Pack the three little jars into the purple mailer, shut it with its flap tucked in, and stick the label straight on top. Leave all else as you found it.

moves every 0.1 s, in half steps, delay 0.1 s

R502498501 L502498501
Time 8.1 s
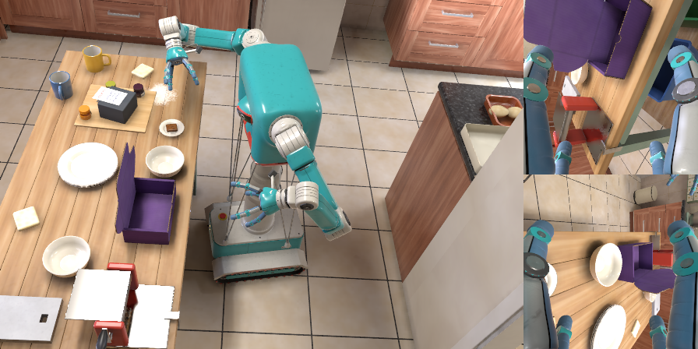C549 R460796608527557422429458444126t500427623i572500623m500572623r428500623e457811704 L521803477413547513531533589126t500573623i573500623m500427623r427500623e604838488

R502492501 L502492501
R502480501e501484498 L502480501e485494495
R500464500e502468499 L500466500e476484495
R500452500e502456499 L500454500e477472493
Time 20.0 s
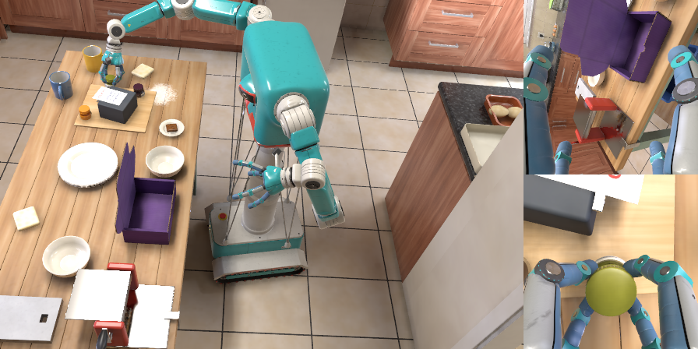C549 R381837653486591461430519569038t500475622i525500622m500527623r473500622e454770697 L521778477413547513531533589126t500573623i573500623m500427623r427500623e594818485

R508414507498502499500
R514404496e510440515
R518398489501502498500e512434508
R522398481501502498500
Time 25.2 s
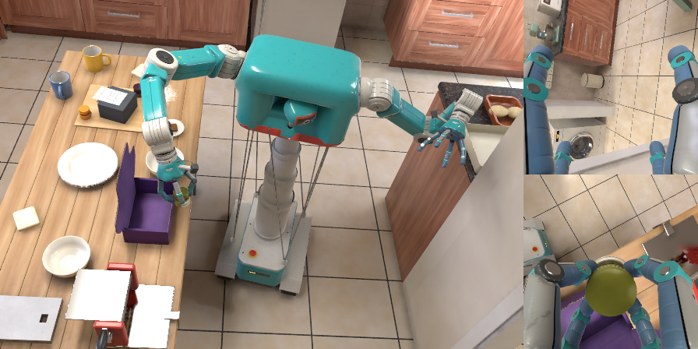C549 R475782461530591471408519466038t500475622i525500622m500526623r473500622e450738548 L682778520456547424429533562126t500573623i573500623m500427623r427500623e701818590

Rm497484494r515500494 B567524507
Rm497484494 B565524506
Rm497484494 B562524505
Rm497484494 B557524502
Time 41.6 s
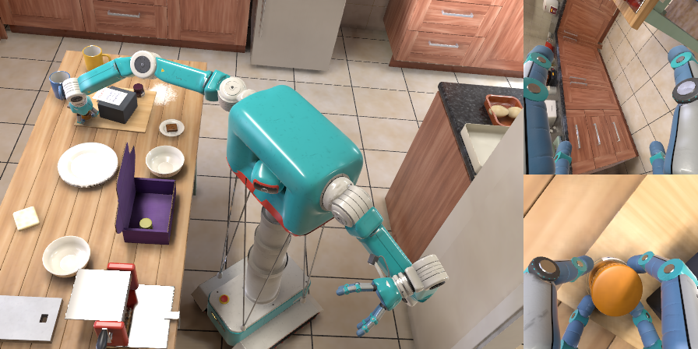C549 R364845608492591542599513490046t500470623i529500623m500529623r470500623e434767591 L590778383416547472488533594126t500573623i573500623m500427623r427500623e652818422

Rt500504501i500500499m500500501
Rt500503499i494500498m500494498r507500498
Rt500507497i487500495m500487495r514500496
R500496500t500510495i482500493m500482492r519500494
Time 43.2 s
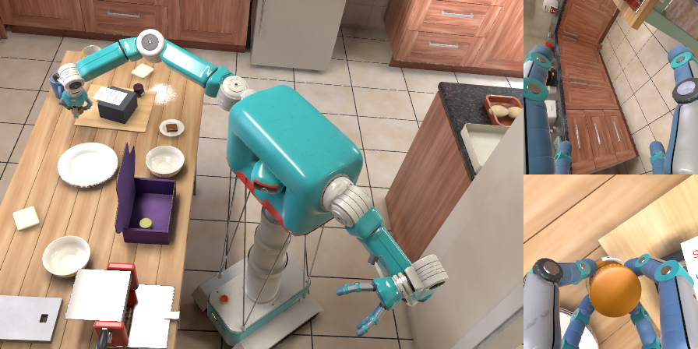C549 R365822590482594529597511522040t500473622i526500622m500527623r472500623e440751599 L590778383417547472488533594126t500573623i573500623m500427623r427500623e652818422

R552458457493464496500
R557458456495464494500
R561458455495464494500
R565458455495464494500
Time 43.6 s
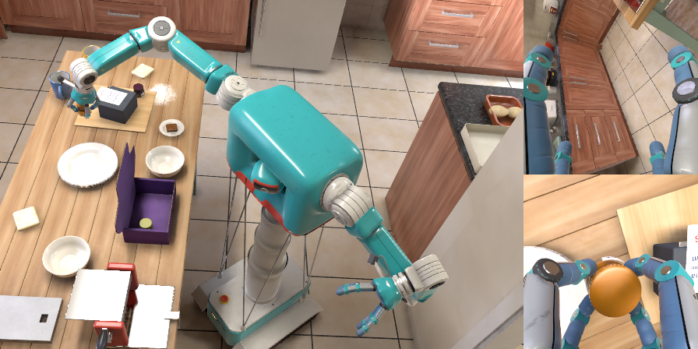C549 R376813581479596519588510547040t500473622i526500622m500527623r472500623e447746608 L590778383417547472487533594126t500573623i573500623m500427623r427500623e652818422

R570460454497464495500
R572460452497464495500
R575460451497462495500
R579460450499462496500
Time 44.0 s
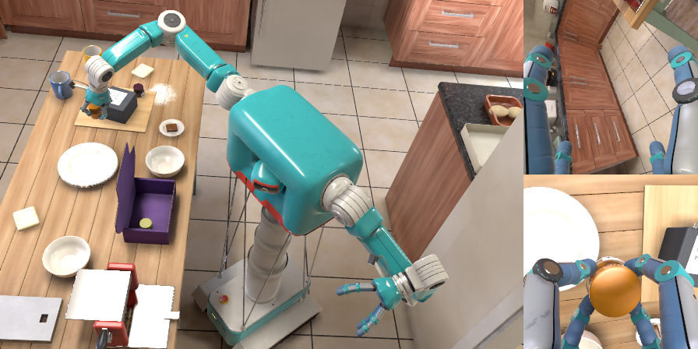C549 R391805570478597511572509569040t500473622i526500622m500527623r472500623e453744615 L590778383417547472487533594126t500573623i573500623m500427623r427500623e652818422

R582462449501464496500
R585464446501464496500
R585466444501462496500
R585468444501464498500
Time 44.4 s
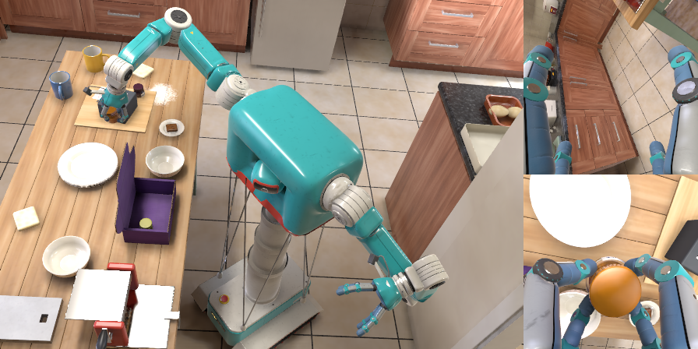C549 R409797558478597505549507587040t500473622i526500622m500527623r472500623e456743618 L590778383417547472487533594126t500573623i573500623m500427623r427500623e652818422

R586474442500464500500e497482489
R584478439500464500500e492476479
R582484434500462500500i486500495m501484493
R575494435500462500500m501484493
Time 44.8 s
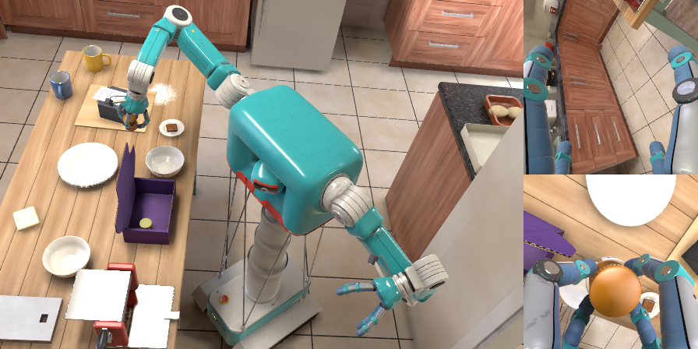C549 R427791545477597499523506597040t500473622i526500622m500527623r472500623e455740616 L590778383417547472487533594126t500573623i573500623m500427623r427500623e652818422

R570502433499462502500m501484493r516500494
R562510431497464503500m501484494
R552522428497464503500m501484494
R542530427497464503500m501484494e471478429
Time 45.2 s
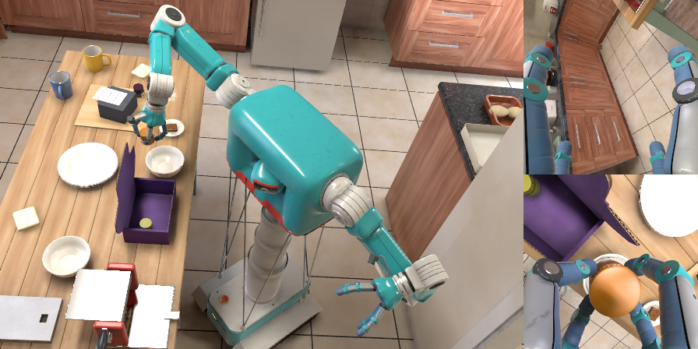C549 R442792529476597492495507600040t500473622i526500622m500527622r472500623e450734605 L590778383417547472487533594126t500573623i573500623m500427623r427500623e652818422

R529538429494464505500m501484494e473486429
R518546430494464507500m501484494e470500431
R510554432492464506500m501484494e470514433
R499560433490464505500m502484494e472524440
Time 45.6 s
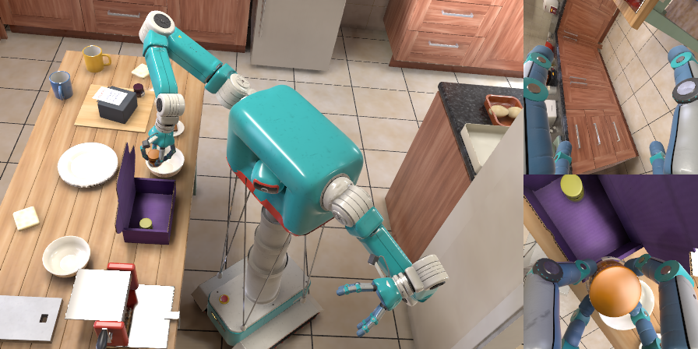C549 R449801513475595483467508594040t500473622i526500622m500527622r472500623e443732589 L590778383417547472487533594126t500573623i573500623m500427623r427500623e652818423

R488564436490464505500m502484494
R481564442490464505500m502484494
R480560448490466507500i486500496m502484494
R479552456490470507500m502484494
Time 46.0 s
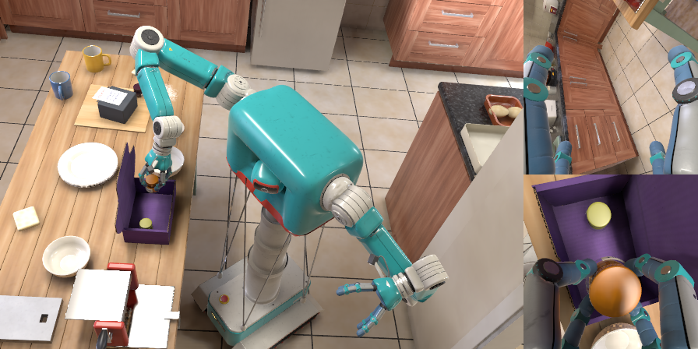C549 R447815498478593471443512581040t500473622i526500622m500527622r472500623e437738577 L590778383417547472487533594126t500573623i573500623m500427623r427500623e652818422

R486530475493482504500m502484494
R496508493498494501500i486500495m502484494
Rm502484494
Rm502484494
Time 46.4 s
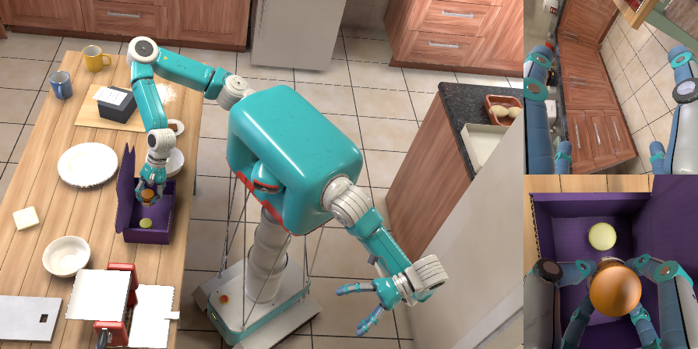C549 R445823492479591464431513571040t500473622i526500623m500527623r472500623e434744574 L590778383417547472487533594126t500573623i573500623m500427623r427500623e652818422

R499500502m502484494
R498518501m502484494
R500538500498500501500m502484494e493520488
R500550500m502484494
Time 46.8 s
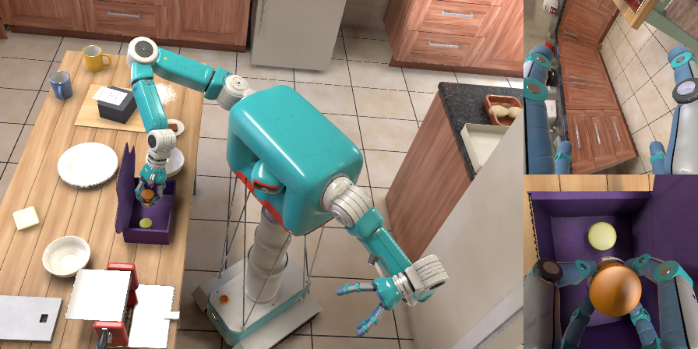C549 R444825492479591464431513571040t500473622i526500623m500527623r472500623e434745573 L590778383417547472487533594126t500573623i573500623m500427623r427500623e652818422

R500552500500500500500m502484494
R502550501m502484494
R501548502m502484494
R501542502m502484494
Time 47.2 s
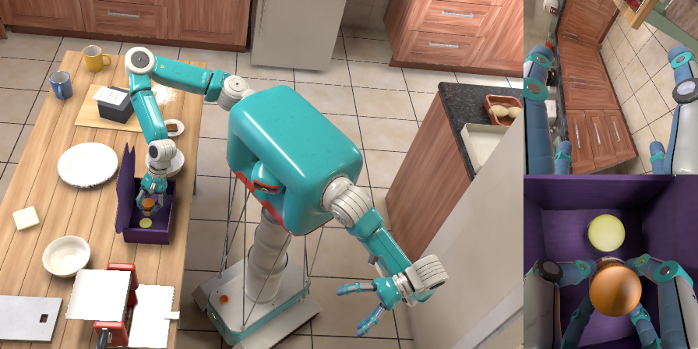C549 R444836492479591463431513571040t500473622i526500623m500527623r472500623e432752570 L590778383417547472487533594126t500573623i573500623m500427623r427500623e652818422

R500536500m502484494
R500526494m502484494
R500516487m502484494
R501506490m503484494
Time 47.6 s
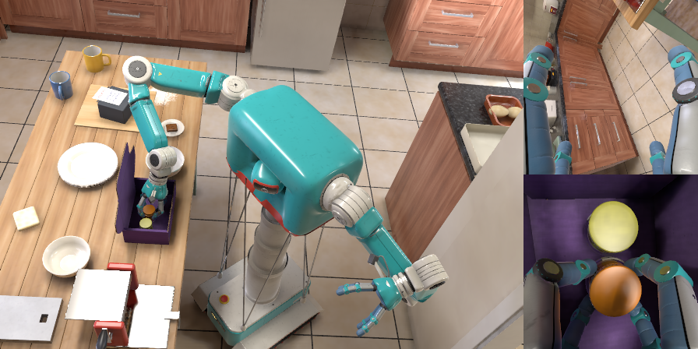C549 R444845492479591463431513571040t500473622i526500623m500527623r472500623e431759568 L590778383417547472487533594126t500573623i573500623m500427623r427500623e652818422

Rm503484494
Rm503484494
Rm503484494
Rt500507498i489500497m502488496r512500496
Rt500502499i496500499m501496499r504500499
Rt500499500i501500500m500501500r499500500
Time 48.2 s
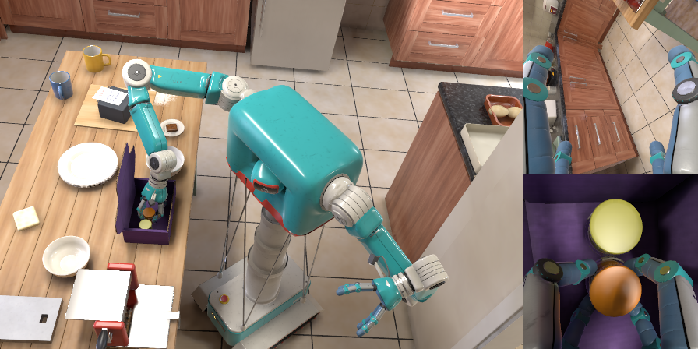C549 R444846490479591463431513571040t500473622i526500623m500527623r472500623e430760566 L590778383417547472487533594126t500573623i573500623m500427623r427500623e652818422

Rt500498500i502500500m500502500r498500500
R500498500t500497500i503500500m500503500r497500500
Rt500497500i503500500r497500500
hold
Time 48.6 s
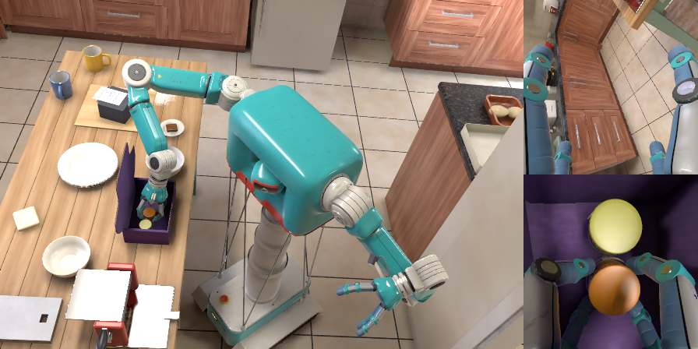C549 R444846490479591463431513571045t500471622i528500623m500529623r469500623e430760566 L590778383417547472487533594126t500573623i573500623m500427623r427500623e652818422

Rr500500499
R501492502r501500500
R499468502e503472505
R500442500e508454509
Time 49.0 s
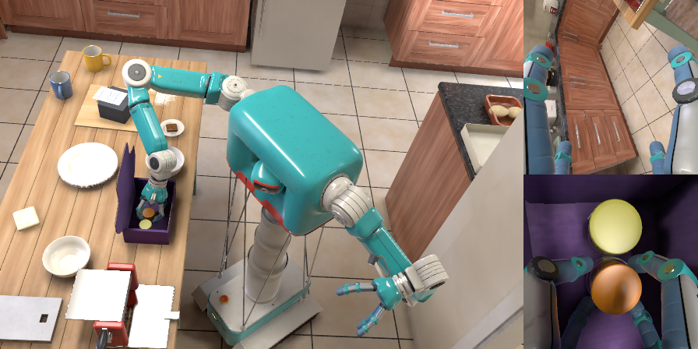C549 R444846490479591463431513571048t500469622i531500623m500531623r468500622e430760566 L590778383417547472487533594126t500573623i573500623m500427623r427500623e652818422

R502430501498502499500i502500500m500501500e509452517
R503424503496506501500t500499500m500502500r499500500e512454524
R508410507493510502500
R515402513493514502500t500499501
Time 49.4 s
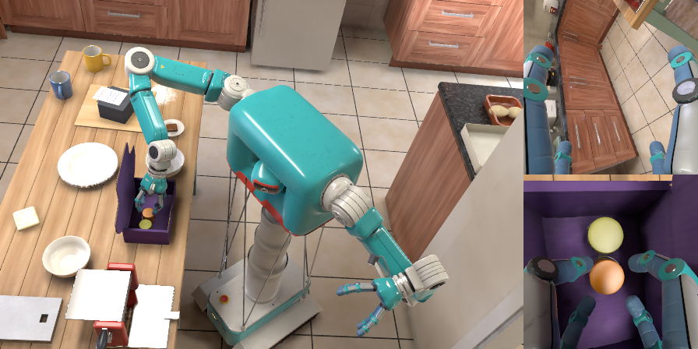C549 R444831490478590462433514572049t500469622i532500623m500531623r468500623e432749570 L590778383417547472487533594126t500573623i573500623m500427623r427500623e652818422

R514396515494516500500t500499501m500501500r499500500
R512394516494516500500
R507392519494518500500e529446542
R500394521494518500500e531450543
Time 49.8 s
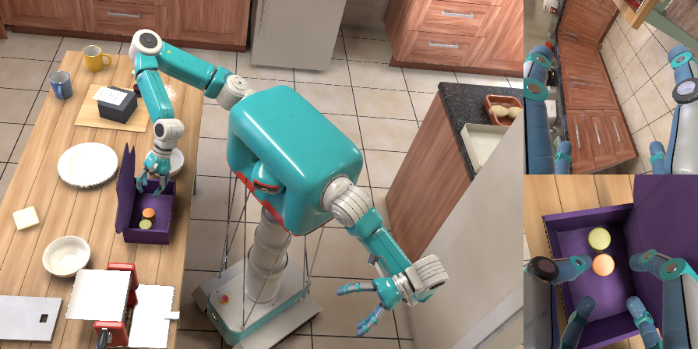C549 R447809493473587460441518579052t500467623i533500624m500533623r467500623e437739578 L590778383416547472487533594126t500573623i573500623m500427623r427500623e652818422

R491394524496520501500e531460544
R478396527498522499500e529470544
R463404527498524499500e526480541
R450410527496526499500e522486538
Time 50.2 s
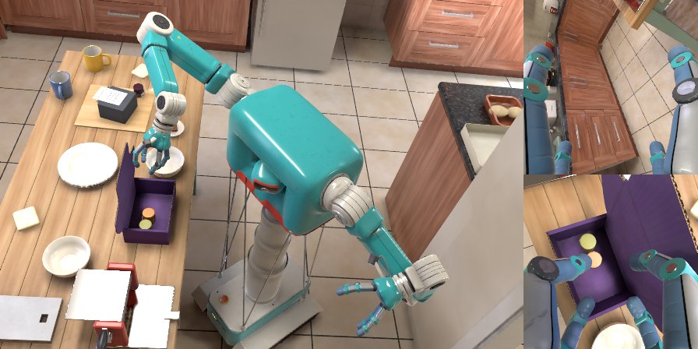C549 R445786499467586461454521586052t500467623i533500624m500533623r467500623e444729588 L590778383416547472487533594126t500573623i573500623m500427623r427500623e651818423

R435424531498526499500
R420440533499528498500
R407462533499530496500
R403484532499528496500
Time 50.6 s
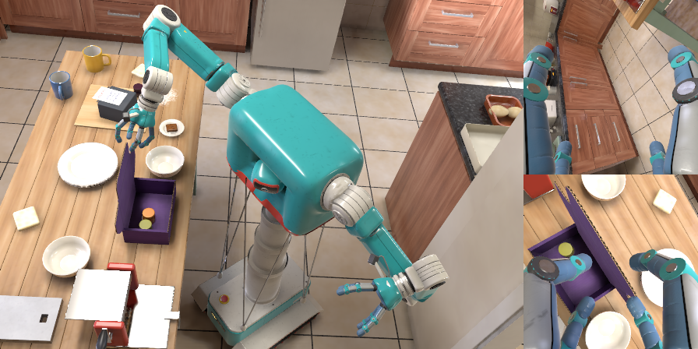C549 R431770506461586466472524593052t500467623i533500624m500533623r467500623e448728596 L591778383416547472487533594126t500573623i573500623m500427623r427500623e651818423

R401508531499526496500
R403528532499524496500
R409544532501522496500
R416556530501520496500e490518497
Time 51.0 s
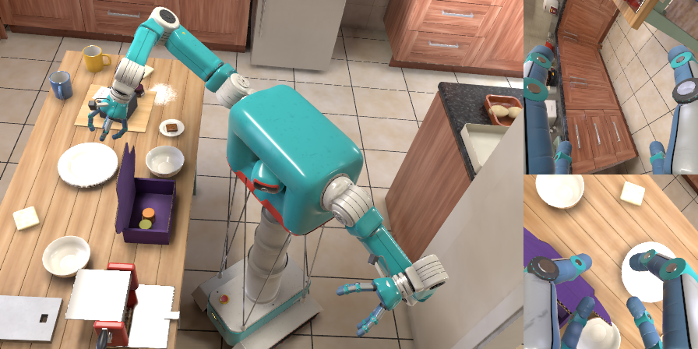C549 R410771513459587474492525596052t500467623i533500624m500533623r467500623e446732597 L590778383416547472487533594126t500573623i573500623m500427623r427500623e651818423

R423566527499518498500e490518497
R428572527497516495500e487524496
R434580526497514495500e485526494
R440584526497512495500
